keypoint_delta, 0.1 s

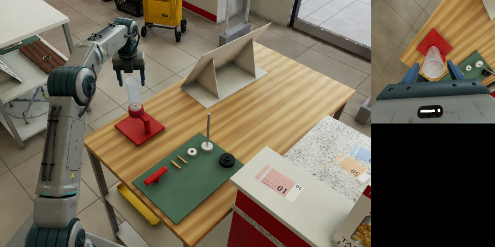R -202 800 1015, 0 100 1, 100 0 3, 72. Camera 1044, 0 71 71, 100 0 0

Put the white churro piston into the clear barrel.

R507458496507503510507498505
